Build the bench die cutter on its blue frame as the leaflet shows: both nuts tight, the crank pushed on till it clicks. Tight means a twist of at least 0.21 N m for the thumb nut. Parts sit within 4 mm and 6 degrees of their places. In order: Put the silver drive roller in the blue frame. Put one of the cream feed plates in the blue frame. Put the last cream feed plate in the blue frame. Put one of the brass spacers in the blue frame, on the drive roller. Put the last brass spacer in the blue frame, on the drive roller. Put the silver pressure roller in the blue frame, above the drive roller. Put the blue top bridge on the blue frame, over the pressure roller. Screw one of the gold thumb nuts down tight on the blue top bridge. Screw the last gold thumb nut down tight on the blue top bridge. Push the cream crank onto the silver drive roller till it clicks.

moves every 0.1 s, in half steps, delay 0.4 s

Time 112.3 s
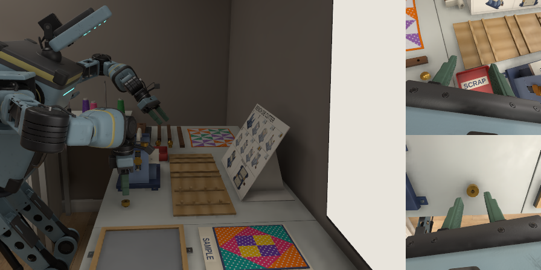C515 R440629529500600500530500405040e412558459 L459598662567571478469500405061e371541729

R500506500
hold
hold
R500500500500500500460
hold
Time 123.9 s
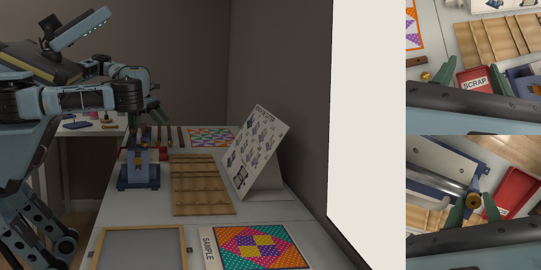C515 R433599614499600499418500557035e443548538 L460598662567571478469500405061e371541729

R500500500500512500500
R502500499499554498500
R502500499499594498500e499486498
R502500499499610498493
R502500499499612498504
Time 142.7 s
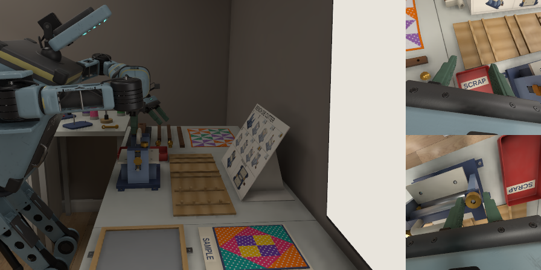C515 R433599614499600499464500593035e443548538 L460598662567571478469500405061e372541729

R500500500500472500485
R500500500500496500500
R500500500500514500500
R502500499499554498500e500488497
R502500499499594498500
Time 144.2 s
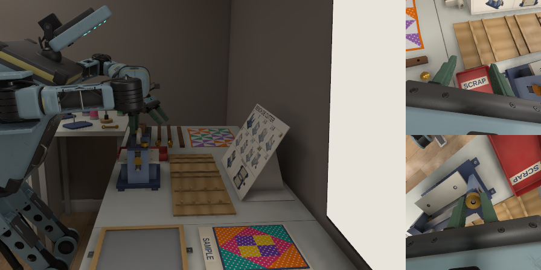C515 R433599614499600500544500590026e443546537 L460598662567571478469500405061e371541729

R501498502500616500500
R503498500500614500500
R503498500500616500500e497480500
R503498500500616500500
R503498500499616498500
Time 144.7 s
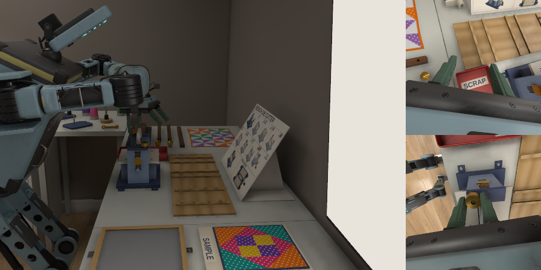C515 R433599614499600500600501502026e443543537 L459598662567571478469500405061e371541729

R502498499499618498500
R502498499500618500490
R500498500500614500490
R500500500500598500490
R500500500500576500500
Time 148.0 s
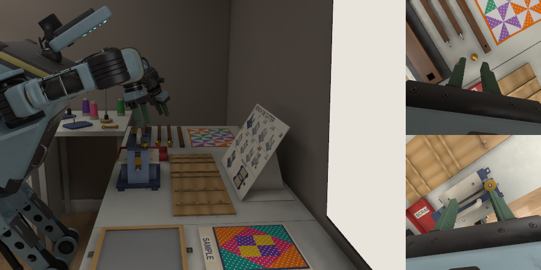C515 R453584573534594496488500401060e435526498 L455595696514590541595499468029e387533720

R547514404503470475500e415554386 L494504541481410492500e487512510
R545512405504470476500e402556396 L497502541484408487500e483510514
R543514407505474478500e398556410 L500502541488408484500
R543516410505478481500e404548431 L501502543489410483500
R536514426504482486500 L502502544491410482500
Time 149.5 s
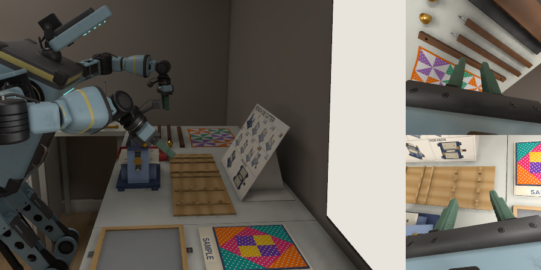C515 R477590524566571527538500407060e394548449 L453597735508600506442500582029e372540728

hold
hold
B500500499
B503501492
B507504480
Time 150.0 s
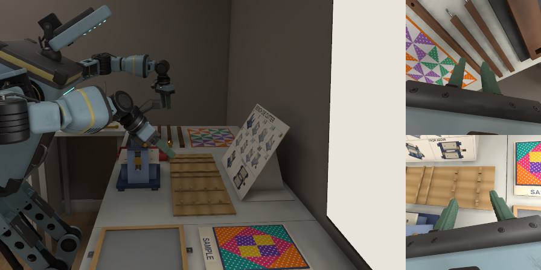C515 R477591524565571527538500407060e394549449 L453597740510599510428500569029e371541729

B512506465
B517508452
B521510442
B523511435
B525511430
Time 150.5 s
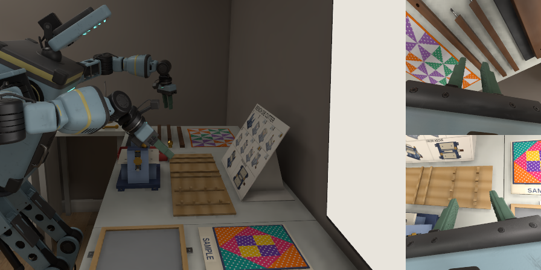C515 R476590518567571523532500405060e388549447 L464597734511599510433500574029e382541728

B525511428
L500500497 B524511429
B523510435
B520509443
B516508454
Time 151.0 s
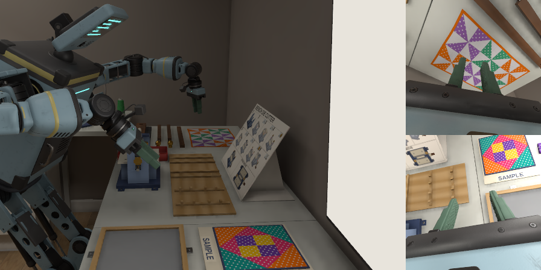C515 R468590495570571507510500401060e364549446 L505597709512599507451500587029e429541719

B512506466
R497498500 B507503479
hold
hold
hold
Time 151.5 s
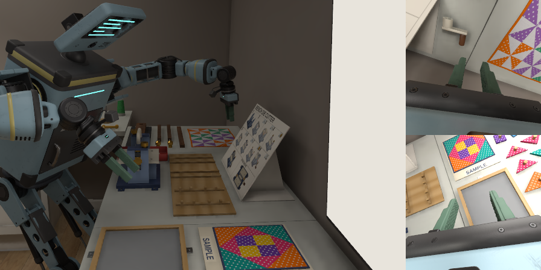C515 R456591474570571492488500401060e345549449 L539598674513599504471500596029e464541703

hold
hold
hold
hold
L496496524
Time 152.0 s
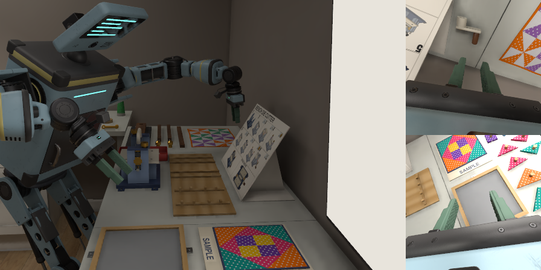C515 R454590472570571490486500401060e344549449 L542597670514599504473500596029e466541702

L495496548
L490510562
L488530558
L489558534500498500500
L492574503
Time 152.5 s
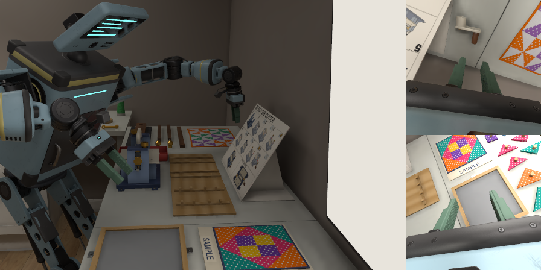C515 R454590472570571490486500401060e344549449 L541597674514599504473500596029e464542704

L499576473
L504568453e527504476
L504548451
L504528461
L501514479
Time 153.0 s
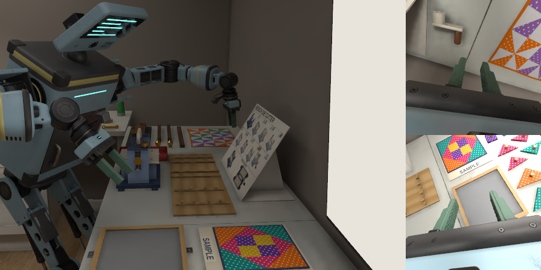C515 R454590472570571490486500401060e344549449 L539610682514599504472500596029e461547707

hold
L500500500
hold
L502506499500498500500
L503532495498496501500
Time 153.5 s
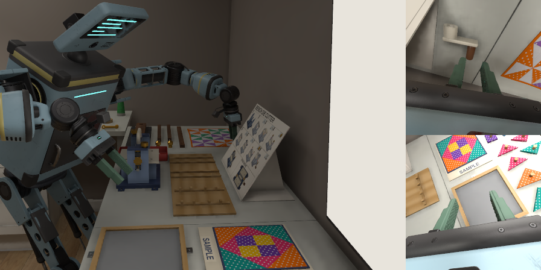C515 R454590472570571490486500401060e344549449 L540620673514599504472500596029e466547703

L508558491498496501500
L508568494
L506562498500498500500
L503542500
L501520502e505502493
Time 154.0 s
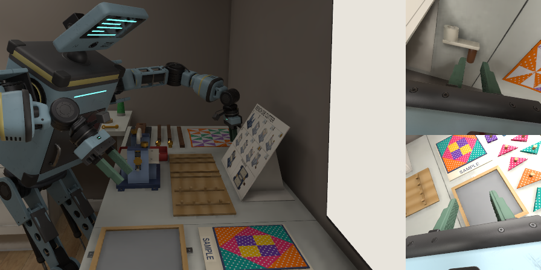C515 R454590472570571490486500401060e344549449 L541626672513599504470500595029e468549701

L500506500e500494497
hold
hold
L500500500500500500471
hold
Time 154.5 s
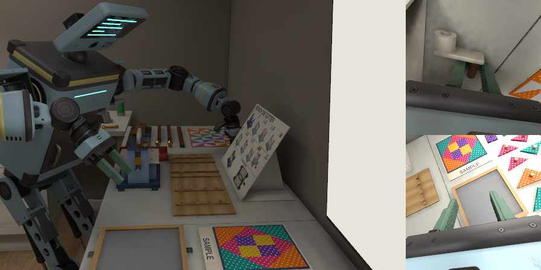C515 R454590472570571490486500401060e344548449 L542636672513599504469500595029e470552698

L500500500
hold
hold
hold
L505476506497510500500
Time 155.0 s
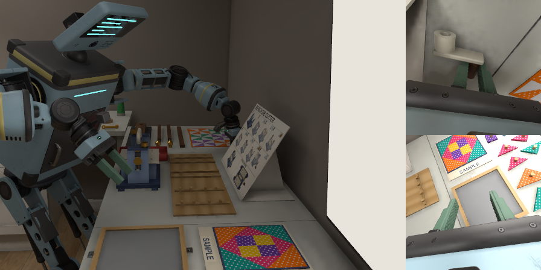C515 R454590472570571490486500401060e344548449 L542636671513599504469500595018e470552698

L508452514496520501500
L515442529496530501500
L517444535497538502500
L496450514501540504500
L468456482504538505500
L446464451505534503500
L436472429505530503500e488484514
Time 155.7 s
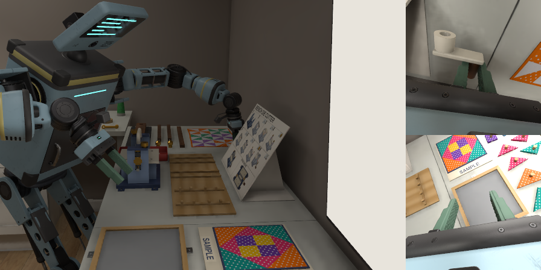C515 R454590472570571490486500401060e344548449 L544625677513599498491503600018e467550701

L435482419505526503500
L437486417504522505500
L439488413504522505500
L442492411504520505500e521486475
L445494408504520505500e529484466
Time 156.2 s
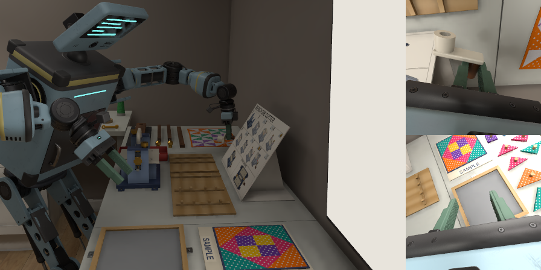C515 R454590472570571490486500401060e344549449 L529616660509600500524498597018e464547705

L449496407504520505500e532484454
L451498406504522505500e536482446
L454498404504522505500
L460500401502522506500
L463504402502524506500
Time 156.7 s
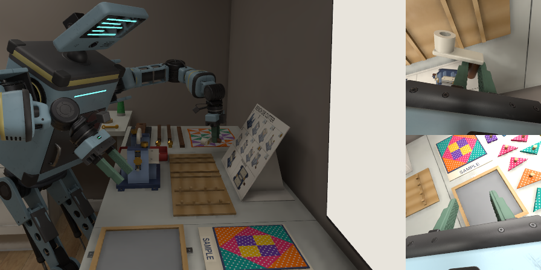C515 R454591472570571490486500401060e344548449 L515614637505600502541496591018e470543697

L464506401502524506500e537490415
L468506398501524504500e532490408
L470506398501526504500e526494410
L467508401501528504500
L464508401498526504500
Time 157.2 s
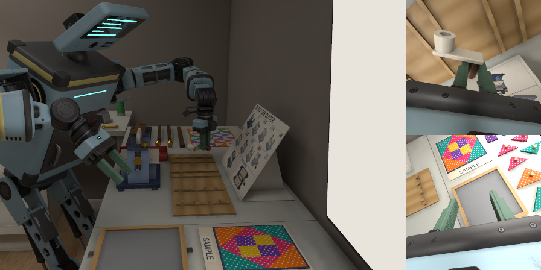C515 R454590472570571490486500401060e344549449 L505614610501600505560495580018e480540677

L460510401497526502500
L456508402496526501500e504504412
L451508406496524501500e500504416
L445510408494524502500e496510421
L441512409494524502500e492512422
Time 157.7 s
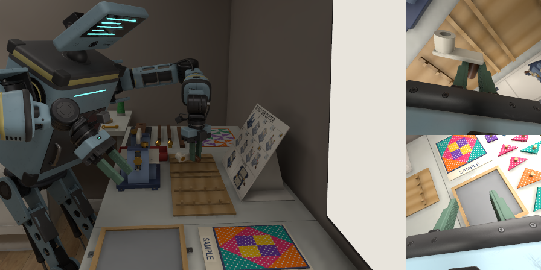C515 R454590472570571490486500401060e344548449 L495616582499600505579497562018e486541652

L439512413493522501500e489516425
L434514417492522499500e485514430
L431520420490522497500e482516432
L431522422490522497500e479518435
L431530427489524499500e476524435
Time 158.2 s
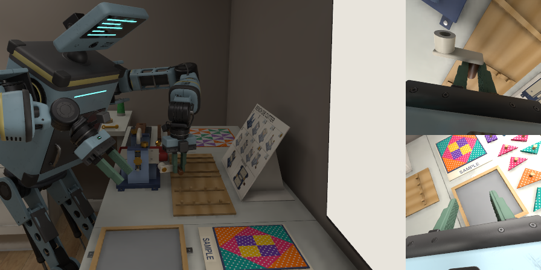C515 R454590472570571490486500401060e344549449 L480619556499600501591501542018e485544629

L435536434488524497500e476524445
L449538451488522494500
L464534467489518496500
L480520485
L495506497497502500500
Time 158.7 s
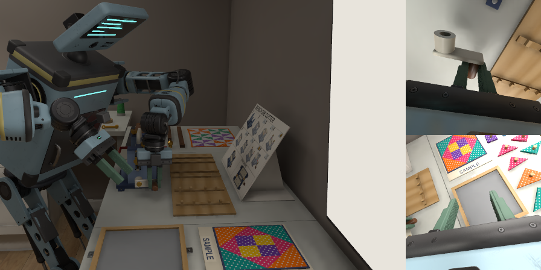C515 R454590472570571490486500401060e344548449 L462627535501600491598501521018e478549611

hold
hold
hold
hold
L500514500
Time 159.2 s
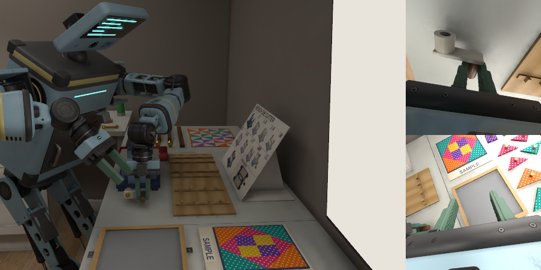C515 R454590472570571490486500401060e344548449 L457632531502599486599499513018e477553607

L500528500
L500526500
L500516500
L500508500
hold
hold
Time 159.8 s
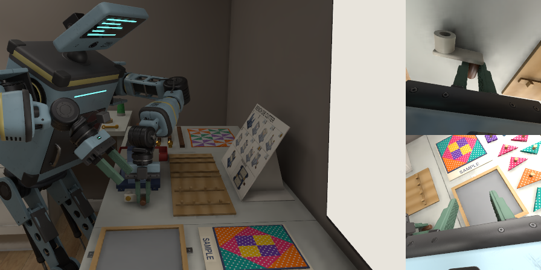C515 R454590472570571490486500401060e344548449 L457636531502599486599499513018e477555607

L500500500
hold
hold
hold
L500500500500500500512
hold
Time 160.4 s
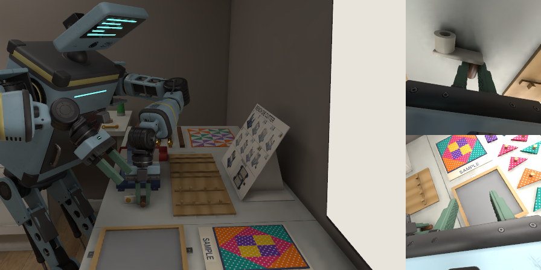C515 R454590472570571490486500401060e344549449 L457636531502599486599499513018e476556607

hold
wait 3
R502502519500488500469 L500478500
R504508540500474500500 L501454502501504502530
R508524565500452503500 L510440515506516501500
R509540582500434503500 L518440532513530500500
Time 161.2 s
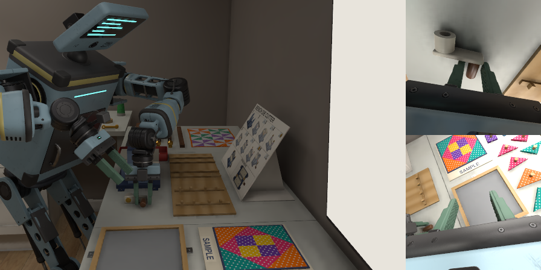C515 R454590472570571490486500401060e344548449 L457636531502599486599499513030e476556607

R507544579498430501500 L531448549517544499500
R504540569498432501500 L540460563520554497500e513468533
R503538564498432501500 L545466569522560495500e512466534
R501538563498432501500 L546470568524564491500e508468529
R499540562498432501500e560532501 L549472568523568487500e506468531
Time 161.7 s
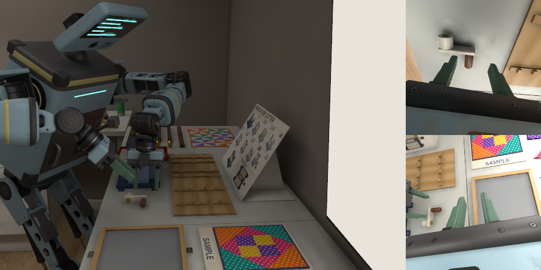C515 R456598489566572523533500406029e348550448 L461622537500600494600499491060e479548612

R497544567498426501500e572544507 L553474570523574484500e510466535
R496550572498416501500 L560472575522584480500e508460545
R497552577497414500500 L564472577520588474500e508458558
R495556578497418500500 L563474575515588470500e506460572
R498546565497436500500 L562472571511590468500e505460593
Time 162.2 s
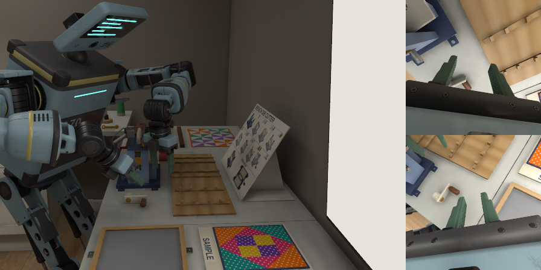C515 R455610509532573560588500453029e364556449 L475612559515598513569499428060e482539622

R497542548497456500500 L560476570505588468500e501470614
R500520526499478498500 L561472567498586468500e494480643
R499508508 L556474568495584471500e482498670
L554474567492578473500e464518679
R500500500500500500500 L552476566489572476500e443530676
